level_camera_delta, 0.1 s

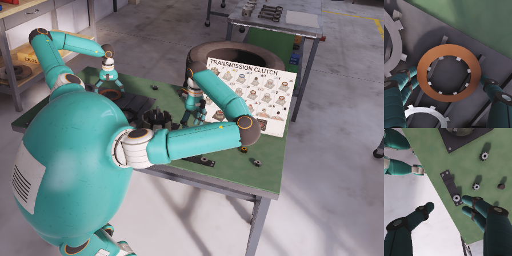R 64 774 1129, 1 100 1, 63 -1 77, 52, tips 0 -35 145, 12 34 146, -12 35 147. L -351 930 1592, 0 100 0, 99 0 11, 114, tips 0 68 145, 12 -64 146, -12 -62 146. Base. Camera 945, 5 57 82, 100 -8 0

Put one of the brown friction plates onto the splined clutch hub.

R500500500500500500499t500500500i500501500m500500500 L500502500500500499482t500482503i500515502m500513502 B500500500
